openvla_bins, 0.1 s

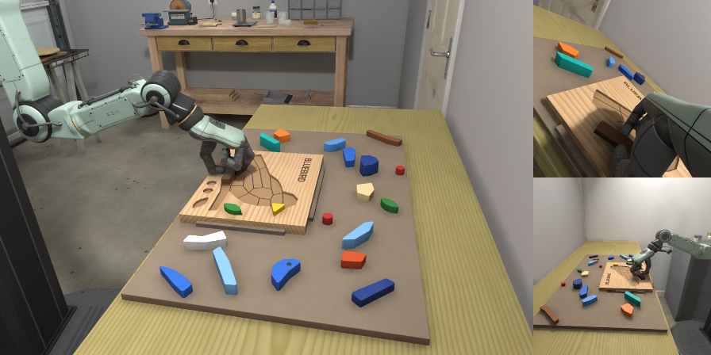R -88 -9 1034, 8 88 47, 99 -11 2, 8, tips 23 36 129, 24 73 131, 8 55 76, -14 52 67. Base. Camera 509, -4 -88 -47

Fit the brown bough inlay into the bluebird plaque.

128 129 129 128 128 128 10 127 126 128 127 130 129 128 128 128 128 128 128 128 128 128
